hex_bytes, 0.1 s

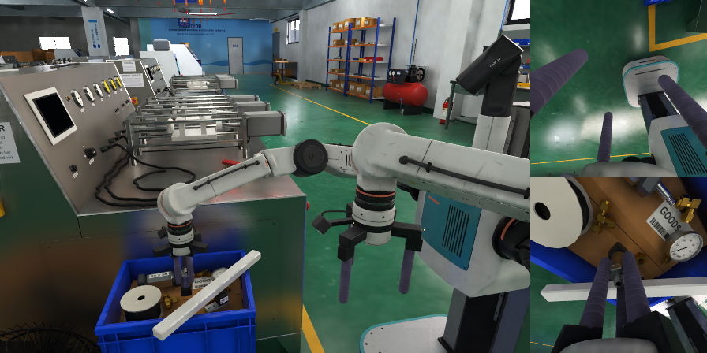R -236 615 825, 0 100 0, -16 0 99, 23. L 182 398 522, 0 100 0, -20 0 98, 116. Camera 1252, 0 34 94, 100 1 0

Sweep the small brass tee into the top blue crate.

7FF80084D800800800D8F800800800800800800000
